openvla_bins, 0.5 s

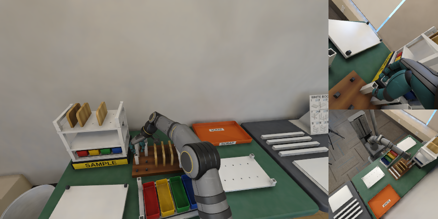R -140 220 718, -2 84 54, -99 6 -12, 27, tips 12 20 105, 17 60 106, 4 59 105. Base. Camera 1439, 0 -86 -52

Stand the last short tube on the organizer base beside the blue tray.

124 128 131 127 129 127 87 128 128 128 128 128 128 128 128 128 128 128 128
